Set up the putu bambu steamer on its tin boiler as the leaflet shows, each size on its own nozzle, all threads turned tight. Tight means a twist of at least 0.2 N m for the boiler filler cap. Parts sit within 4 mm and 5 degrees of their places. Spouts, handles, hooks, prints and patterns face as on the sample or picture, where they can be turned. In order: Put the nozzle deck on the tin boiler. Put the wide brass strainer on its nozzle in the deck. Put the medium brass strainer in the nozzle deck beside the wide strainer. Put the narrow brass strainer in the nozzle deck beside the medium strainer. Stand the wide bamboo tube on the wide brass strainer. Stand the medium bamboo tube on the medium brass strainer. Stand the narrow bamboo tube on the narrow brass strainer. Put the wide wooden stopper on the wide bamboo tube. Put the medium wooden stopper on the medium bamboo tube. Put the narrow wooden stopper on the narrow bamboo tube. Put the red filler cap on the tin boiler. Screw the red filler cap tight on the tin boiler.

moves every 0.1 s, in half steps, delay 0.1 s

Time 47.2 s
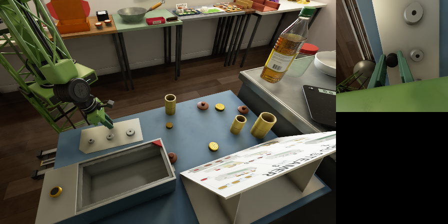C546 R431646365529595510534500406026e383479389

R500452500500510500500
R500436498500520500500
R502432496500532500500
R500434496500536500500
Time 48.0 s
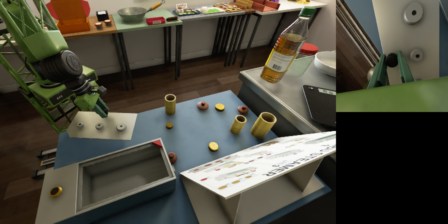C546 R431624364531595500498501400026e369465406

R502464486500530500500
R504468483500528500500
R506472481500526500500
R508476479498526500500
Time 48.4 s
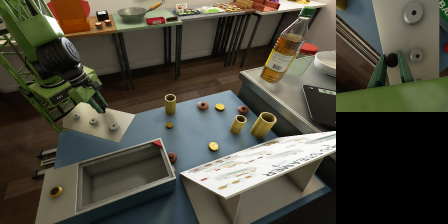C546 R432616361530595493475501403026e364462411

R507478475498528500500
R507482473500528502500
R509486469500528502500
R512490466498530500500
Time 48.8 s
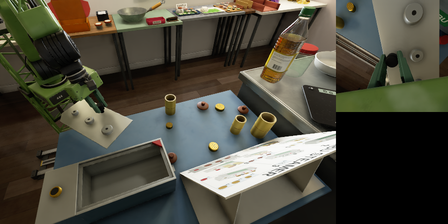C546 R434612356527595488455501411026e363461413

R510492465498532500500
R512496462500534502500
R512498461500536502500
R514498460498538500500
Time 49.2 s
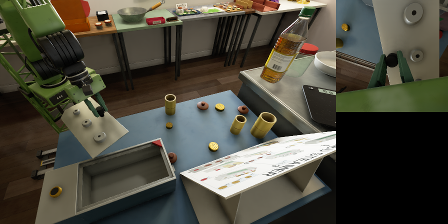C546 R436610348522596482435501424026e366462411

R512498461498538500500
R512500461500538502500
R514502460500538502500
R514500462498538500500
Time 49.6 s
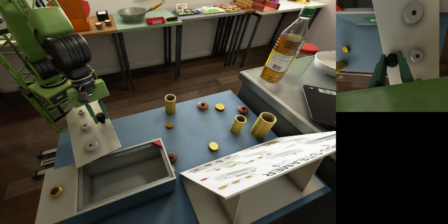C546 R439610339515596476416500446026e371465408

R514496462498538500500
R514498462500538502500
R514500464500538502500
R514500464498538502500
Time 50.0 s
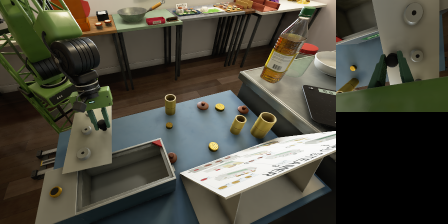C546 R442610331507596473404499473026e376469403

R516500464498538502500
R518500464498538502500
R516498464498538502500
R516498464498538502500
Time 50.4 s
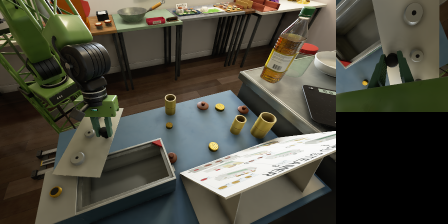C546 R446610323497596472400498503026e382474398

R516500466500538502500
R518500466500536502500
R518500464498536502500
R518500464498538502500
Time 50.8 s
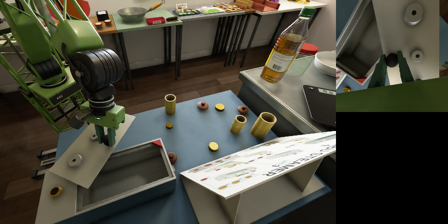C546 R449610315488596474405496531026e388480393

R520500464498538502500
R522500461500538502500
R522500461500538502500
R522500459498536502500
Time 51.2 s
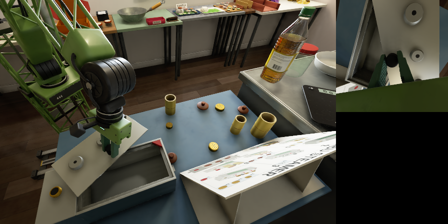C546 R454610307479595478419495558026e395487385

R524500459498536502500
R528500457498538502500
R529502455500536502500
R528502457500534502500
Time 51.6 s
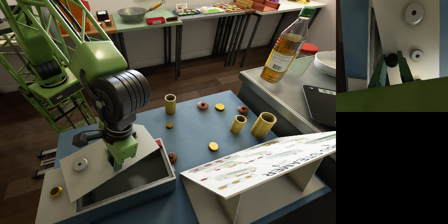C546 R459610297472595485439495579026e402497377

R524504459498530502500
R515514474498522502500
R507520487500512502500
R502512496500506500500
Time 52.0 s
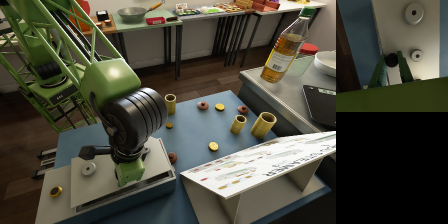C546 R464612289468594491459494591026e408508369

hold
hold
hold
R500510500
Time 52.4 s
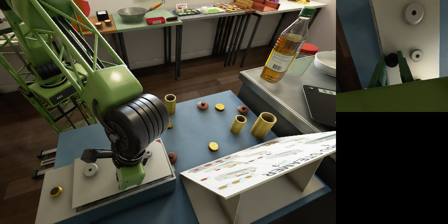C546 R465614289468594492461495592026e408509368

R500518500
R500518500500498502500
R500514500
R502508500
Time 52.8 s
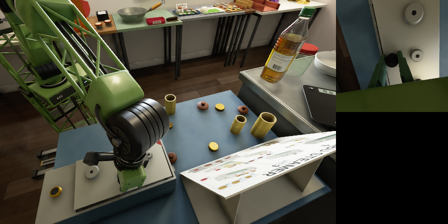C546 R465617288467594491460495592026e409510367

R506504497
R506500499
R506502499
R504502498498500496500
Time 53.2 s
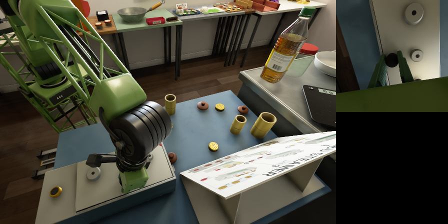C546 R466618288467594491460495592026e410512367

R502504500495500494500
R500502502495500494500
R498504502496500496500
R498504502
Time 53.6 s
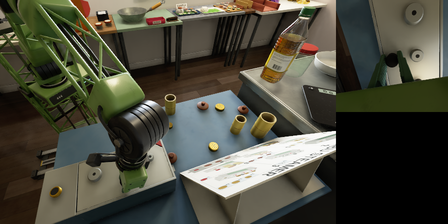C546 R466619288470595489460498592026e409510368

R498504502
hold
R500502500500500500500
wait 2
R500500500
